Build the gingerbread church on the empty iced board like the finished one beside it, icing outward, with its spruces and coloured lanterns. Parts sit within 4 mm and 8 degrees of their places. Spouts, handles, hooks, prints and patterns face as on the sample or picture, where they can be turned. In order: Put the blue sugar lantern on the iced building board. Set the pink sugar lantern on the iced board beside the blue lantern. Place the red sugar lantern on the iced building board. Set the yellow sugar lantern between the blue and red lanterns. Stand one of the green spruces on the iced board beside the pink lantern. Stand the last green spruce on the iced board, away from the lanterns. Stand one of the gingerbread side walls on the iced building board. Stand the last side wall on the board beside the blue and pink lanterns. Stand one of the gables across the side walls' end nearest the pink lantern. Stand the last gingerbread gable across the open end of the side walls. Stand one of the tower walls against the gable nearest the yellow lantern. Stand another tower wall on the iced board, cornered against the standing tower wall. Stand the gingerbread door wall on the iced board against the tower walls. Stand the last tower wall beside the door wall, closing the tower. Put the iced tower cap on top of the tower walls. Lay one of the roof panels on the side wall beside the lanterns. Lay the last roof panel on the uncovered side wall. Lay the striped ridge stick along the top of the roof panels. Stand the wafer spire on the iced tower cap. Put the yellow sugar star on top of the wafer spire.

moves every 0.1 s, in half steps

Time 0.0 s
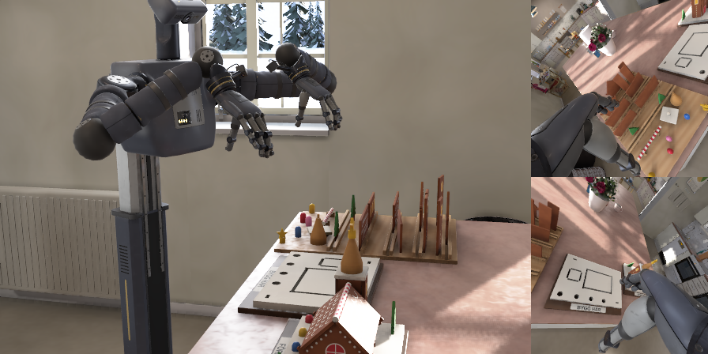C514 R490572631500600500579500439096t515488623i521606624m504606625r487607622l472604602e404564624 L535573731500600500421500561096t515512623i521394624m504394625r487393622l472396602e547550817

hold
R500494500 L500494500
R500482500e500482500 L500482500e500482500
R500472500e499470501 L500472500e500470500
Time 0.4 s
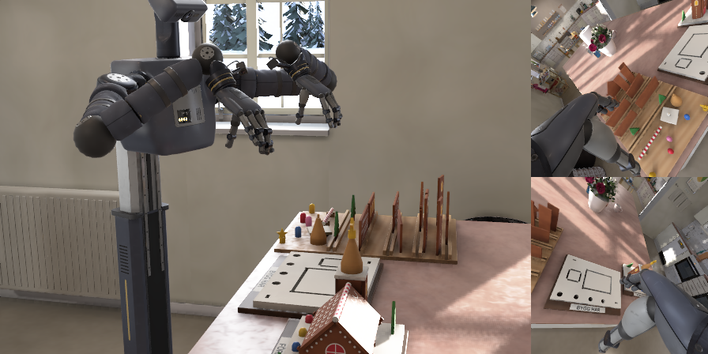C514 R490569631500600500579500439096t515488623i521606624m504606625r487607622l472604602e404562624 L535570731500600500421500561096t515512623i521394624m504394625r487393622l472396602e547549817

R499472501e497470500 L499472501e500470500
R499486501 L499486501e500484503
hold
hold
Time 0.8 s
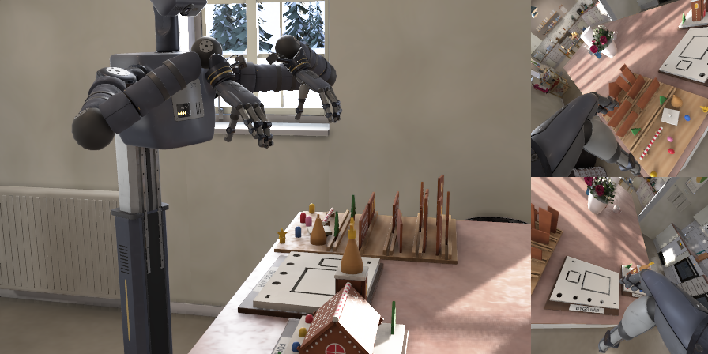C514 R490566631500600500579500439096t515488623i521606624m504606625r487607622l472604602e404558624 L535567731500600500421500561096t515512623i521394624m504394625r487393622l472396602e547544817

hold
hold
hold
B500500497
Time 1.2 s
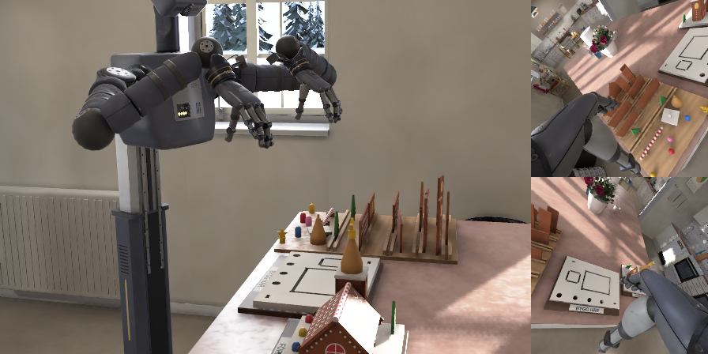C514 R490566631500600500579500439096t515488623i521606624m504606625r487607622l472604602e404558624 L535567731500600500421500561096t515512623i521394624m504394625r487393622l472396602e547545817

B500500489
B500500479
L497500497 B500500470
R496500498 B500500462
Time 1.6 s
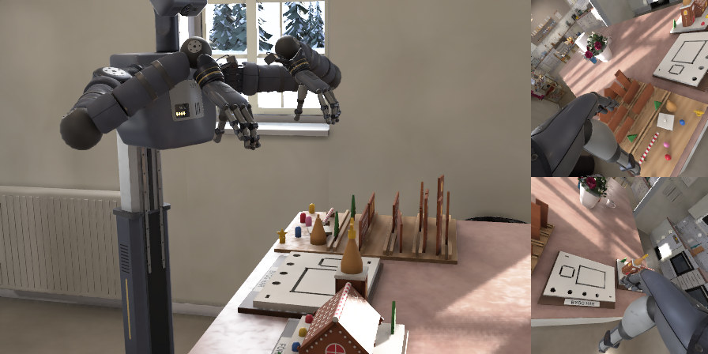C514 R481566627500600500575500434096t515488623i521606624m504606625r487607622l472604602e397558625 L533567723500600500425500566096t515512623i521394624m504394625r487393622l472396602e550545810

R496500498 L497498497 B500500453
B500500446
B500500440
R497500500 B500500434
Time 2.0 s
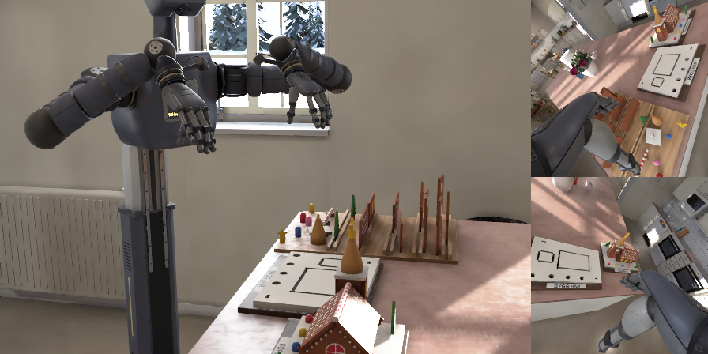C514 R457566618500600500563500422096t515488623i521606624m504606625r487607622l472604602e375558630 L525567704500600500437500578096t515512623i521394624m504394625r487393622l472396602e556544788

B500500429
L497500500 B500500425
R497500500 B500500423
B500500420
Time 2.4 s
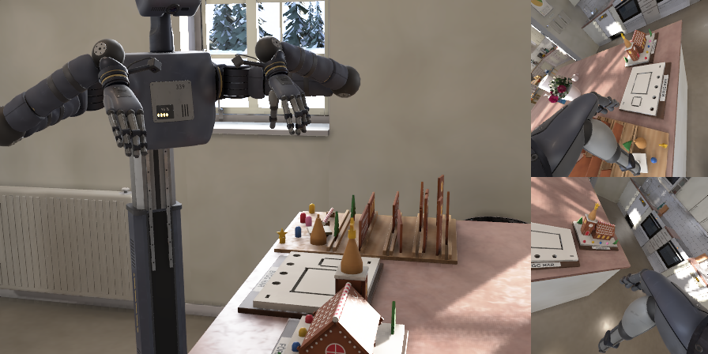C514 R423566613500600500543500410096t515488623i521606624m504606625r487607622l472604602e347558644 L509567681500600500457500590096t515512623i521394624m504394625r487393622l472396602e559544756

B500500419
B500500419
B500500420
B500500422
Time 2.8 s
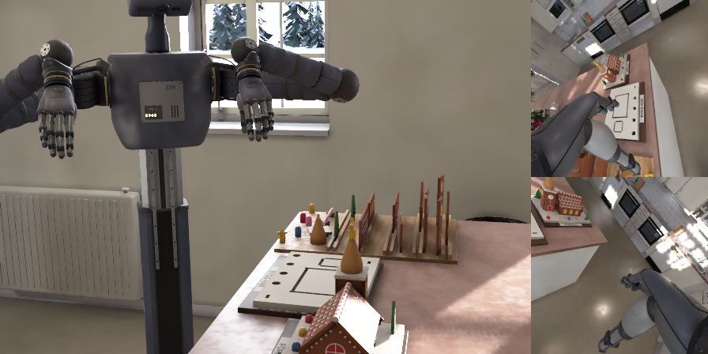C514 R387566616500600500520500402096t515488623i521606624m504606625r487607622l472604602e320558665 L487567662500600500480500598096t515512623i521394624m504394625r487393622l472396602e553544722

B500500426
B500500431
B500500436
B500500441
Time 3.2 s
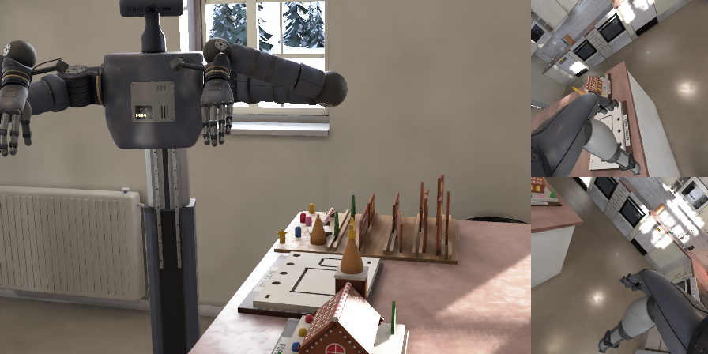C514 R358566626500600500499500400096t515488623i521606624m504606625r487607622l472604602e302558688 L465567650500600500501500600096t515512623i521394624m504394625r487393622l472396602e542544694

R503498500 B500500448
B500500456
B500500464
L503500500 B500500473
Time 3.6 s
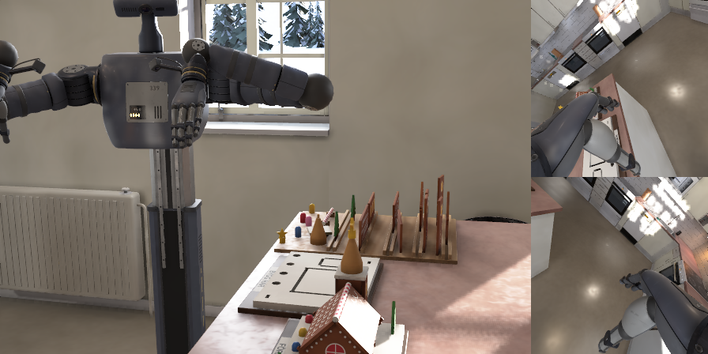C514 R343566634500600500487500401096t515488623i521606624m504606625r487607622l472604602e293558705 L451567646500600500513500599096t515512623i521394624m504394625r487393622l472396602e532544678

R503500500 B500500482
R504500499 B500500491
L504500502 B503500497
B510500501
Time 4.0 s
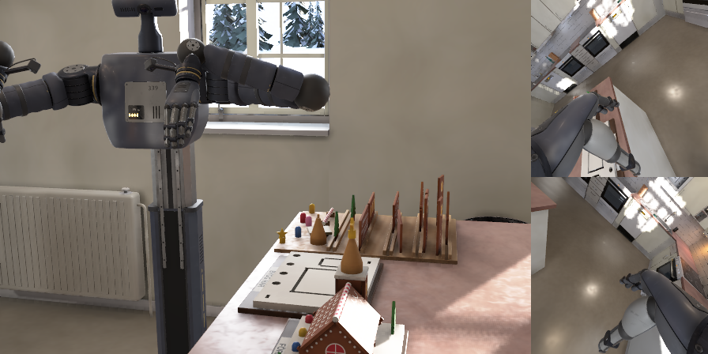C514 R339566637500600500484500401096t515488623i521606624m504606625r487607622l472604602e291558709 L448567644500600500516500599096t515512623i521394624m504394625r487393622l472396602e529544674

B520500501
B531500501
B540500501
B548500501
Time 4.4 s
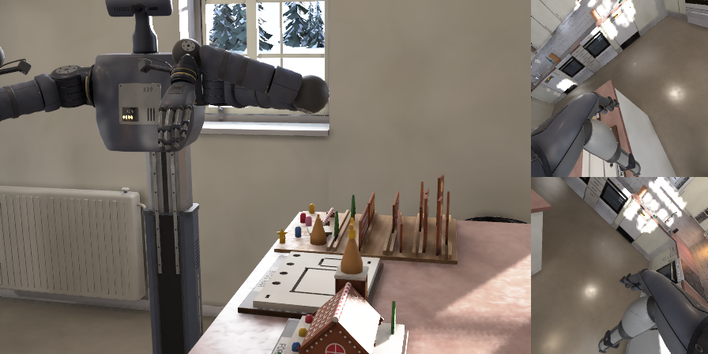C514 R337566622500600500484500401096t515488623i521606624m504606625r487607622l472604602e290558697 L446567630500600500516500599096t515512623i521394624m504394625r487393622l472396602e527544662

B555500500
B560500500
B564500501
B566500501
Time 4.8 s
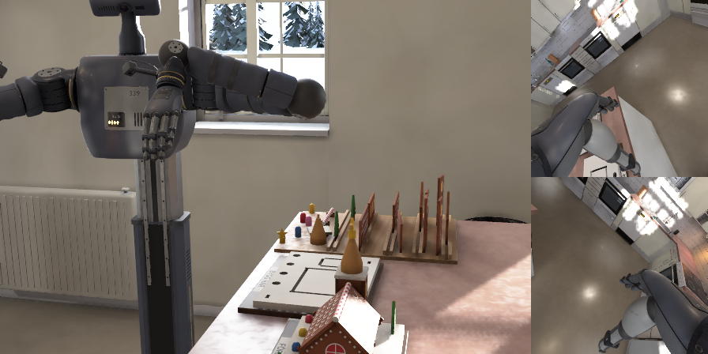C514 R332566595500600500484500401096t515488623i521606624m504606625r487607622l472604602e286558671 L442567603500600500516500599096t515512623i521394624m504394625r487393622l472396602e523544637

B566500501
B565500500
B562500500
L500498503 B558500500
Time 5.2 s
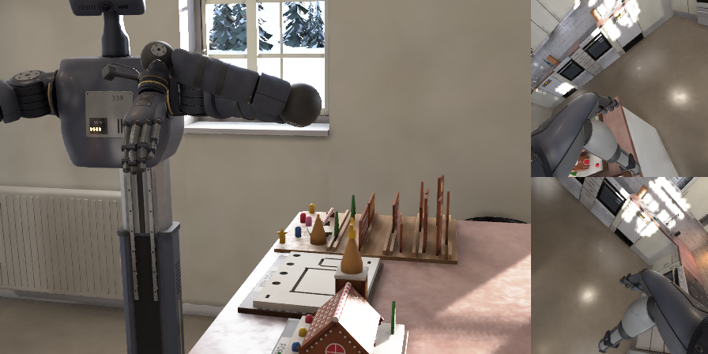C514 R328567567500600500484500401096t515488623i521606624m504606625r487607622l472604602e281558643 L437568575500600500516500599096t515512623i521394624m504394625r487393622l472396602e519544609

B552500501
B544500501
B536500501
B527500500
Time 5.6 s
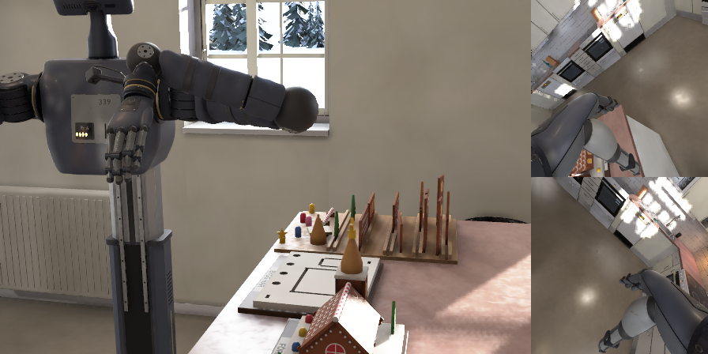C514 R325567548500600500485500401096t515488623i521606624m504606625r487607622l472604602e278558623 L434568556500600500516500599096t515512623i521394624m504394625r487393622l472396602e516544589

B517500500
hold
R501496507 B501500504
B499500512
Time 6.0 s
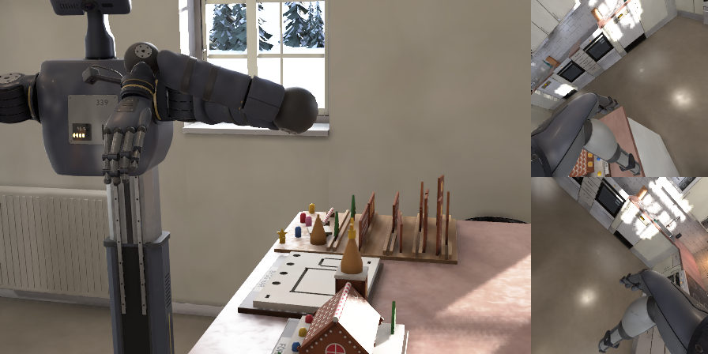C514 R326566545500600500485500401096t515488623i521606624m504606625r487607622l472604602e278558618 L435567555500600500515500599096t515512623i521394624m504394625r487393622l472396602e515544585

B499500521
L503502497 B500500530
R503502495 L504502496 B501500537
B500500545
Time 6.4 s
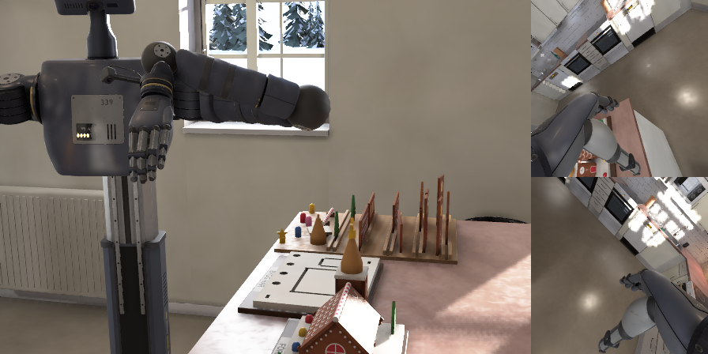C514 R336566539500600500493500400096t515488623i521606624m504606625r487607622l472604602e283558607 L444567557500600500507500600096t515512623i521394624m504394625r487393622l472396602e522544595

R503498500 B500500552
B500500558
R503498503 L503498503 B500500564
B500500569
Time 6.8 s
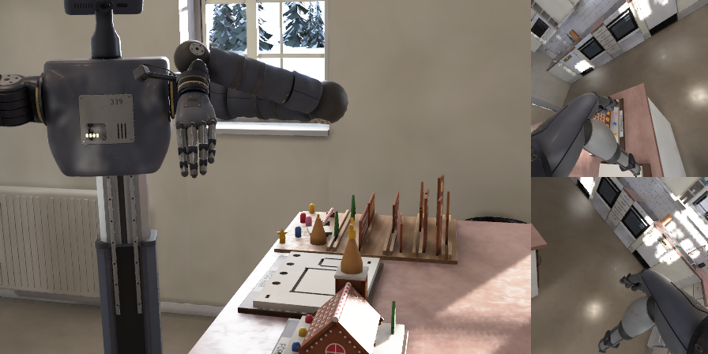C514 R364566528500600500513500401096t515488623i521606624m504606625r487607622l472604602e295558587 L466567568500600500487500599096t515512623i521394624m504394625r487393622l472396602e534544617

B500500573
L501500501 B500500576
B500500580
R501498501 B500500582
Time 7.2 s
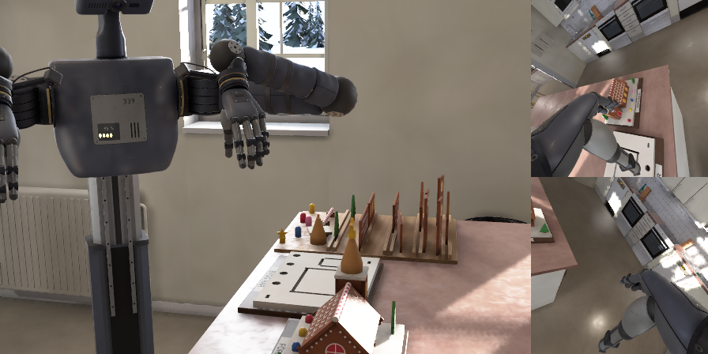C514 R399566523500600500536500407096t515488623i521606624m504606625r487607622l472604602e318558564 L489567585500600500464500593096t515512623i521394624m504394625r487393622l472396602e542544648

B500500582
B500500581
R499500501 B500500580
B500500579
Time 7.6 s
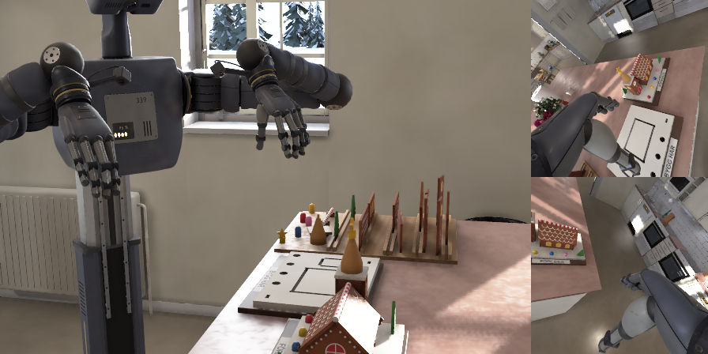C514 R435566526500600500558500419096t515488623i521606624m504606625r487607622l472604602e347558546 L507567608500600500442500581096t515512623i521394624m504394625r487393622l472396602e544544683

B500500576
B500500572
B500500567
B500500562
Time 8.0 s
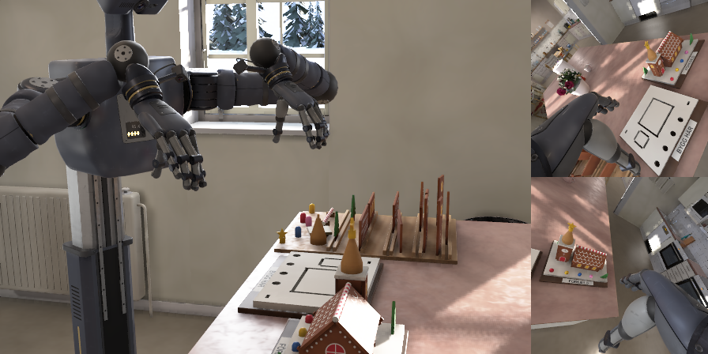C514 R465566536500600500574500433096t515488623i521606624m504606625r487607622l472604602e376558536 L518567632500600500426500567096t515512623i521394624m504394625r487393622l472396602e537544713

L499500499 B500500556
B500500550
B500500542
R497500497 L499500499 B500500534
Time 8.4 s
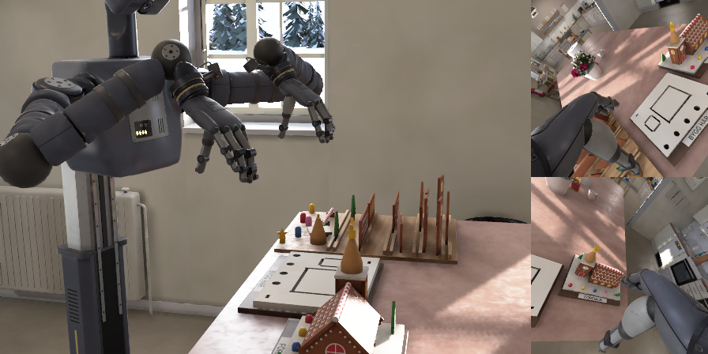C514 R484566546500600500583500444096t515488623i521606624m504606625r487607622l472604602e397558533 L522567649500600500417500556096t515512623i521394624m504394625r487393622l472396602e529545733

R497500497 B500500526
B500500518
R497500500 L497498497 B500500510
R496500498
